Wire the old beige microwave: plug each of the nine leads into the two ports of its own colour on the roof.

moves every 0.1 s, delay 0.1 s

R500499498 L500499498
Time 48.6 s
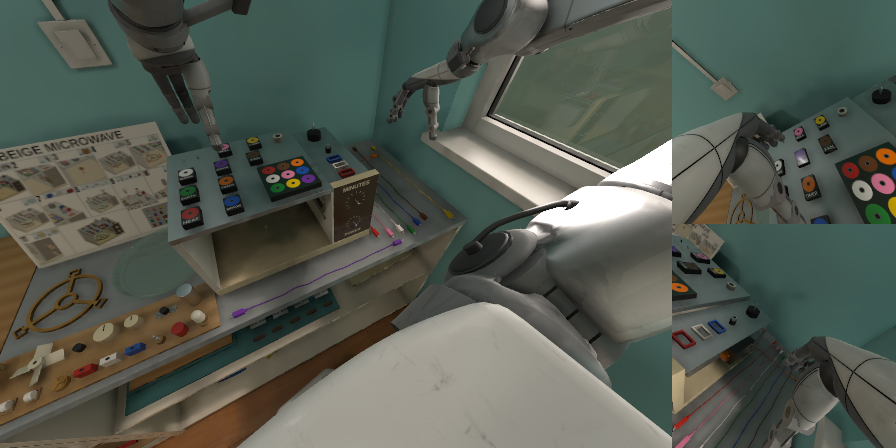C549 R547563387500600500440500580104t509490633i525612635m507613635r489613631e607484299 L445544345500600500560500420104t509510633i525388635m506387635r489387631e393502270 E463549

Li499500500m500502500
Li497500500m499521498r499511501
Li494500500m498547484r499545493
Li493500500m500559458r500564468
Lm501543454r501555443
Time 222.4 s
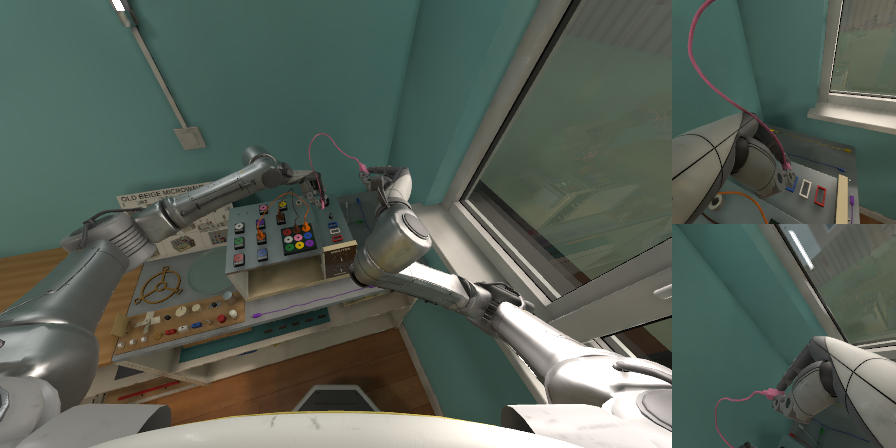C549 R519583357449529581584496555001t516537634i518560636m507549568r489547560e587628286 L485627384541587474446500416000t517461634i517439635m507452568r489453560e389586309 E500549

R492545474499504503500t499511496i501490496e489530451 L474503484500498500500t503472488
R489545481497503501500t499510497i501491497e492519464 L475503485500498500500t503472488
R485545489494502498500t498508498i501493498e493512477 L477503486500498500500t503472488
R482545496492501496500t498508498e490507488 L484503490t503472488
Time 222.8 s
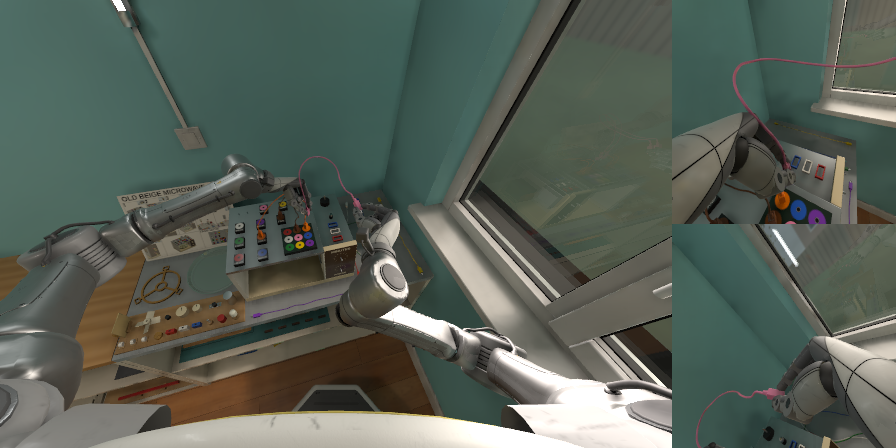C549 R515602348452530583587499550001t516537634i518560636m507549568r489547560e582638269 L474628378542587476449500414000t517461634i517439635m507452568r489453560e379587301 E500549

R480545501490500495500t498508498i501492497e487505494 L491501494499499500500t503471487i506530485
R481543503489499495500t498509497i501490496e485505497 L497500497t503471487
R483539502490499495500t499511497i502489496e486504499 L500499498t503471487
R488528500493500496500t499513496i502488496e489502500 Lt503471487
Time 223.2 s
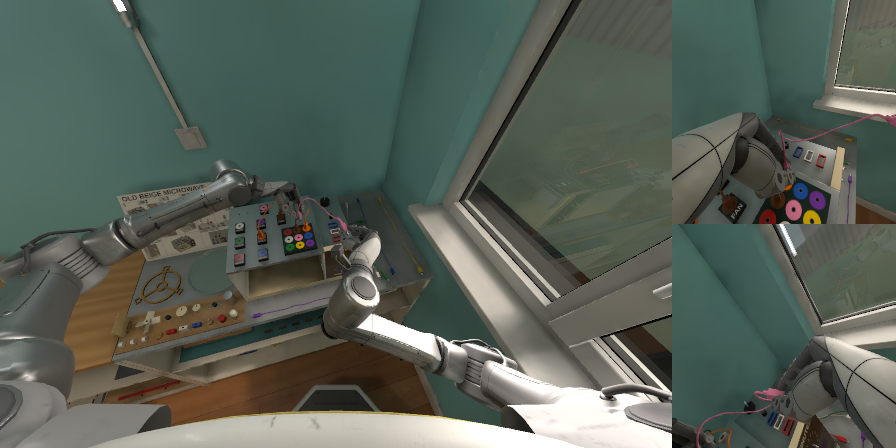C549 R507622348455544578587500550002t516537634i518560635m507549568r489547560e577640267 L470629376542587475450500413000t517461634i517439635m507452568r489453560e377586299 E500549

R493516499496500497500t499515495i502486495 Lt503471487
R497507498t499515495 Lt503471487
R500502499499500500500t499509497i501491497 Lt503471487
Rt498508498i501492498 Lt503471487
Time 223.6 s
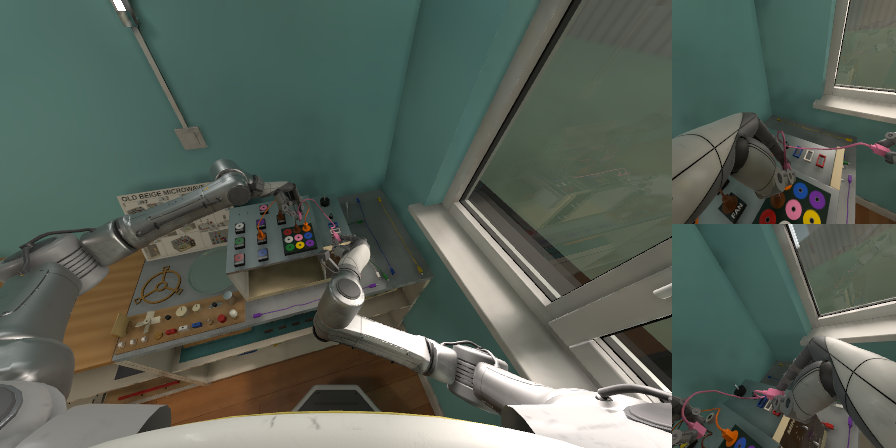C549 R503629348457550575587499550001t516537634i518560636m507549568r489547560e575640266 L470629375542587475450500413000t517461634i517439635m507452568r489453560e377586299 E500549

Rt498508498m500500501 Lt503471487
Rt498508498i501492497 Lt503471487
Rt498508498 Lt503471487
Rt498508497r500500501 L502498499t503471487
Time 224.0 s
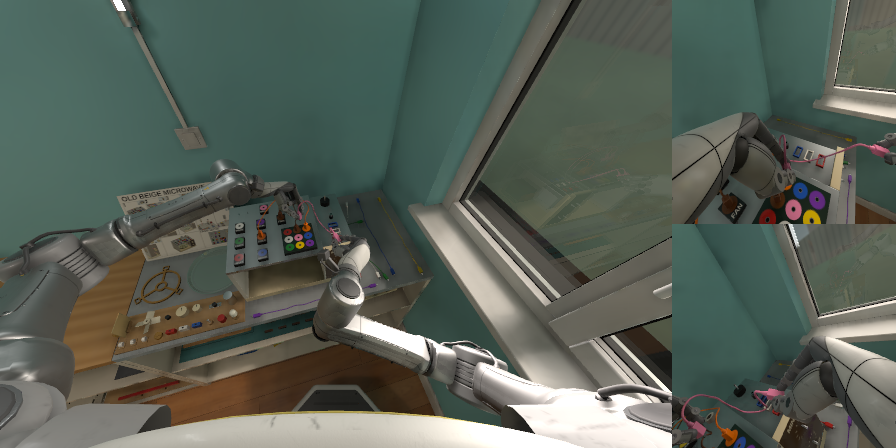C549 R503629348457550575587500550002t516537634i518560636m507549568r489547560e575640266 L470629375542587475450500413000t517461634i517439635m507452568r489453560e377586299 E500549

Rt499509497 Lt503471487
Rt499509497 L502499499t503471487
Rt499508498 Lt503471487
Rt498508498 Lt503471487
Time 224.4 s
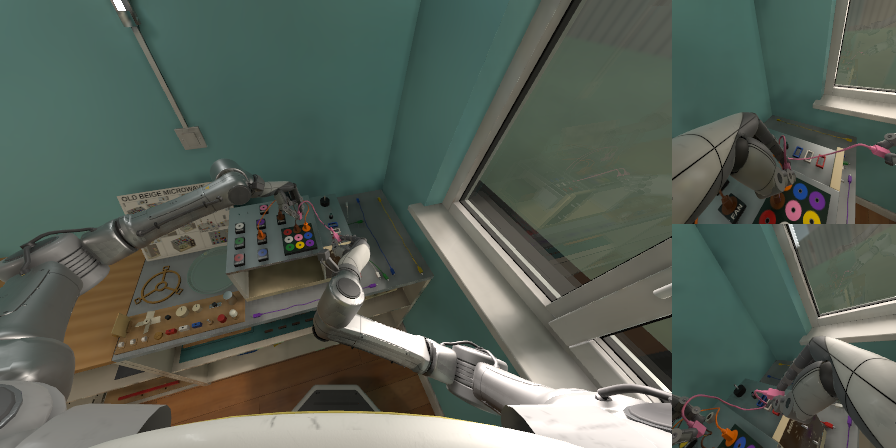C549 R504629348457550575587500550002t516537634i518560636m507549569r489547561e575640266 L470629376542587475450500413000t517461634i517439635m507452568r489453560e378586299 E500549

Rt498508498 Lt503471487
Rt499509498 Lt503471487
Rt499509498 Lt503471487
Rt499509497 Lt503471487
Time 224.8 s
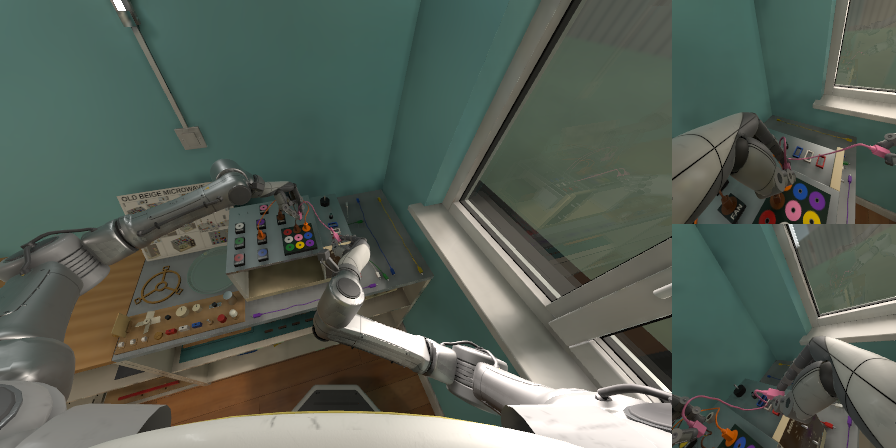C549 R504629348457550575587500550002t516537634i518560636m507549569r489547561e575640266 L470629376542587475450500413000t517461634i517439635m507452568r489453560e378586299 E500549

Rt499509497 L500501497501500500500t503471487
Rt498508497 L498505494t503471487
Rt498508498 L496512491502500500500t503471487
Rt498508498 L494519488502500500500t503471487e494507489
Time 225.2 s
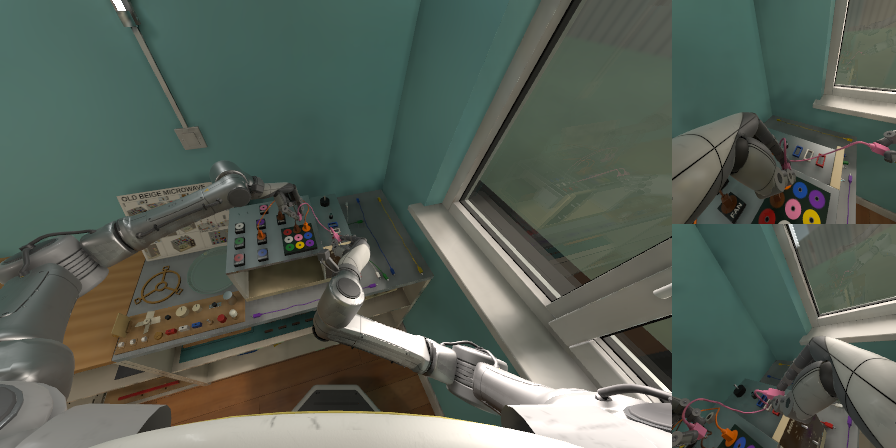C549 R503629348457550575587500550002t516537634i518560636m507549569r489547561e575640266 L470630374542587476450501413000t517461634i517439635m507452568r489453560e376588297 E500549

Rt498508498 L495523489502500500500t503471487
Rt499509498 L496526492t503471487
Rt499509497 L499524496t503471487
Rt499509497 L501519498t503471487
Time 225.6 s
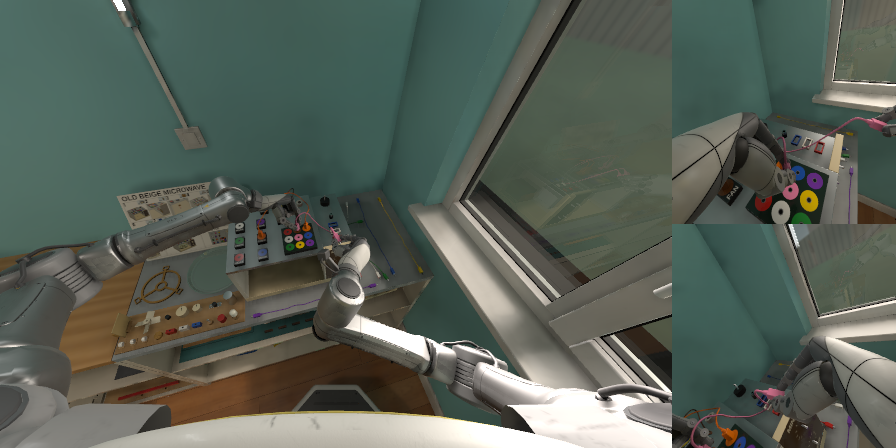C549 R504629349457550575587500550002t516537634i518560636m507549569r489547561e575640267 L467641371542588478450503413000t517461634i517439635m507452568r489453560e376592293 E500549

Rt498508497 L501514499t503471487
Rt498508498 L501510498t503471487
Rt498508498 L501508497t503471487
Rt498508498 L500506497t503471487
